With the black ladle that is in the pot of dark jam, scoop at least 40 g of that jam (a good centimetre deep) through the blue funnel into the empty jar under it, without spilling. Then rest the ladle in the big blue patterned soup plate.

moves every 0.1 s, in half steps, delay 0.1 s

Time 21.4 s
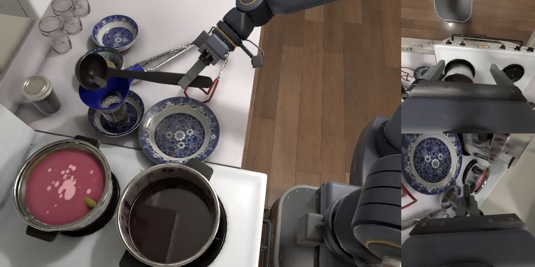C563 R493648354432551448492424436007e601581374 L543621263500600500480500402110e611568225

hold
hold
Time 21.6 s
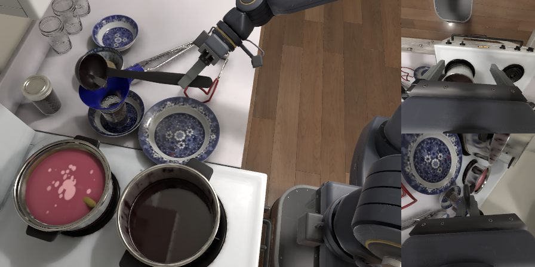C563 R493648354432551448492424436007e601581374 L543621263500600500480500402110e611568225

hold
hold
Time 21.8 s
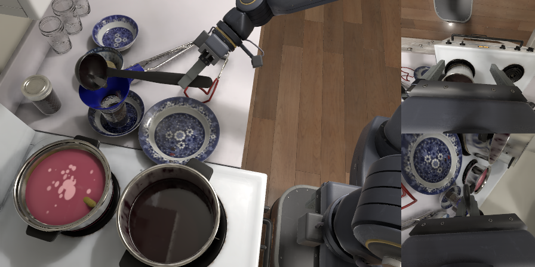C563 R493648354432551448492424436007e601581374 L543621263500600500480500402110e611568225

hold
hold
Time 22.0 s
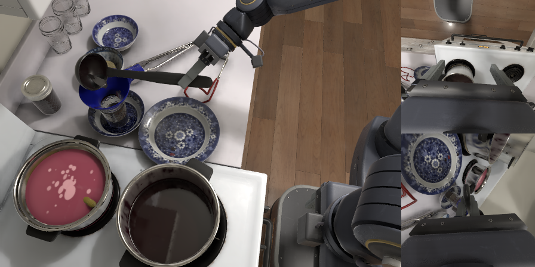C563 R493648354432551448492424436007e601581374 L543621263500600500480500402110e611568225

hold
hold
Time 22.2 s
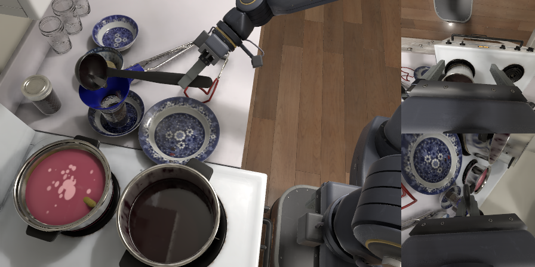C563 R493648354432551448492424436007e601581374 L543621263500600500480500402110e611568225

hold
hold
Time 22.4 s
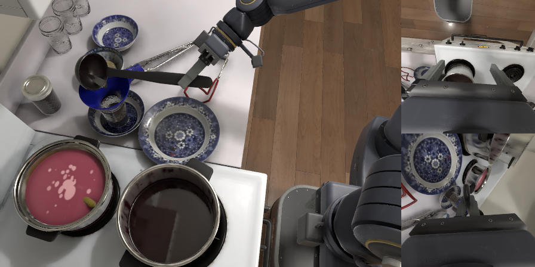C563 R493648354432551448492424436007e601581374 L543621263500600500480500402110e611568225

R504494499494498498500
R505490497488498497500
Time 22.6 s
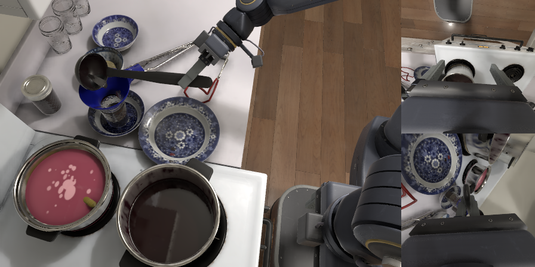C563 R493648353432551446492423437007e601581374 L543621263500600500480500402110e611568225

R505486495483498495500
R508480494475498493500
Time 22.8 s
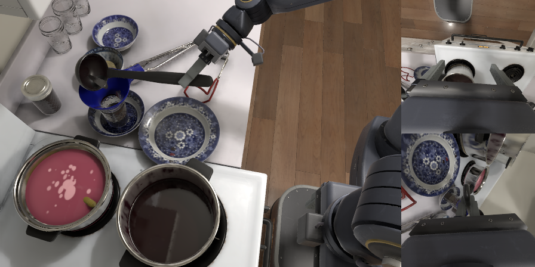C563 R493647353434549443491419442007e601581375 L543621263500600500480500402110e611568225

R510476494469498492500
R512472495467498491500
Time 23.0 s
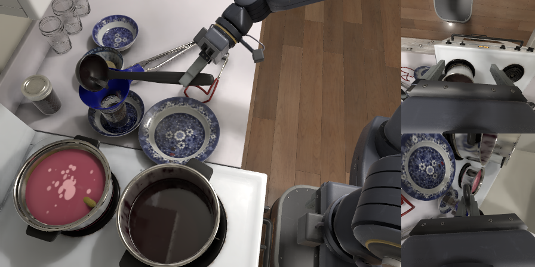C563 R494644352436544438488414451007e600582376 L543621263500600500480500402110e611568225

R512472495465498491500
R512472493466498489500
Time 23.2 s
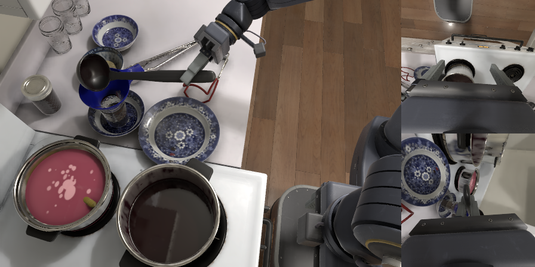C563 R495642352438538432485409462007e600583378 L543621263500600500480500402110e611568225

R512472495466500489500
R514474493470500490500
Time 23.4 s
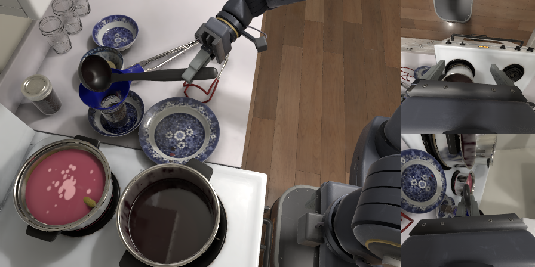C563 R496639351439532427481405474007e600584380 L543621263500600500480500402110e611568225

R522480495475498492500
R531484494479498494500
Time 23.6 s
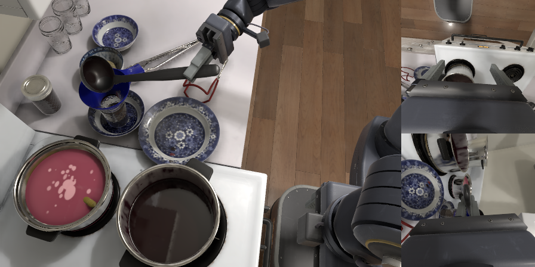C563 R498637351441528424478404483007e601584381 L543621263500600500480500402110e611568225

R554490491483496495500
R578496485485494496500
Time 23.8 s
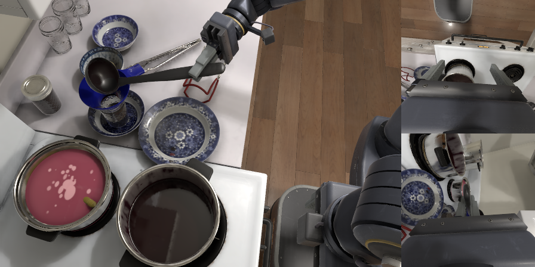C563 R502636350442523422476404489007e603583382 L543621263500600500480500402110e611568225

R598500482485492496500
R604506480486492496500e549476502
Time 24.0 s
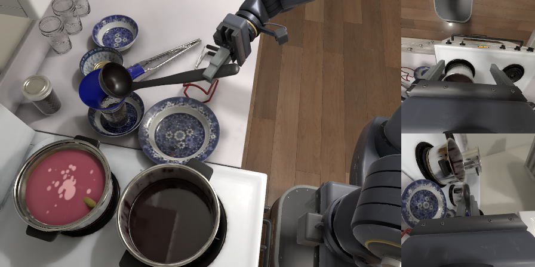C563 R512636348444520419475403494007e609580383 L543621263500600500480500402110e611568225

R593512483491492496500
R581518484493494496500 L502500499
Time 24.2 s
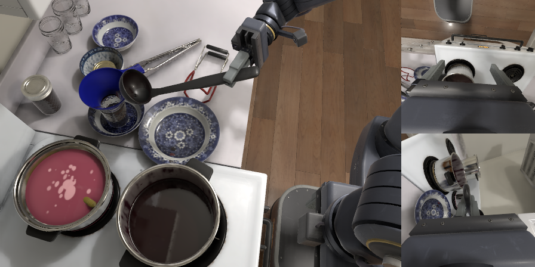C563 R522637346446517417473404497007e614578383 L543621263500600500480500402110e611568225

R558530490496494499500
R541544494
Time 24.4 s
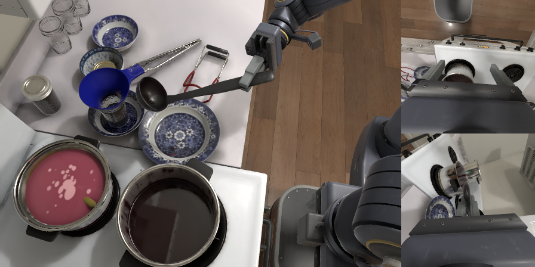C563 R529640345448516416473404498007e616577384 L543621263500600500480500402110e611568225

R528566495500496500500
R526584496500496500500
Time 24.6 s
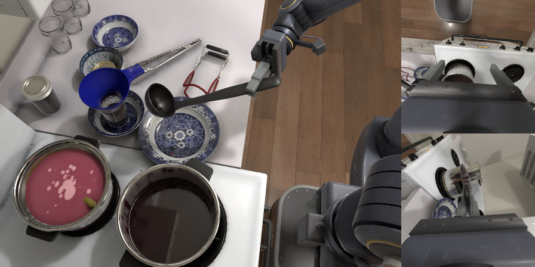C563 R532647345449516415473404498007e614579385 L543621263500600500480500402110e611568225

R521592497
R518590496500498500500
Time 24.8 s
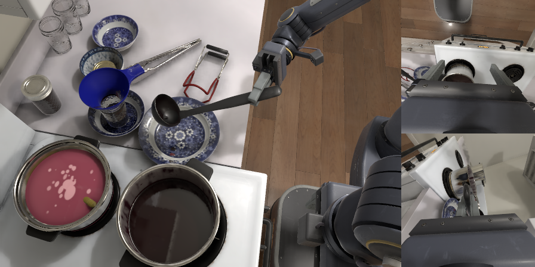C563 R534656345450516415473404498007e608583388 L543621263500600500480500402110e611568225

R513580497
R509566498
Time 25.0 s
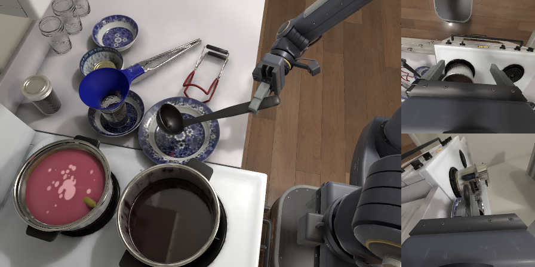C563 R535665344451516415472404498007e603588390 L543621263500600500480500402110e611569225

R506548500
R504538499
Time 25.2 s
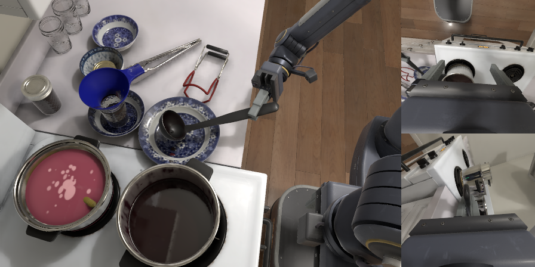C563 R536671344451516415472404498007e600591392 L543621263500600500480500402110e611568225

R502526501
R500518500
